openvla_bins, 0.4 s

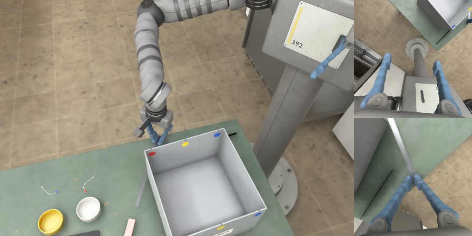R -67 76 1043, -2 60 80, -92 -32 22, 5. L 385 -70 673, -1 60 80, -75 -54 39, 124. Camera 894, 1 -60 -80

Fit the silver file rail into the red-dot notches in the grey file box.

122 140 104 82 109 123 16 128 128 128 128 128 128 255
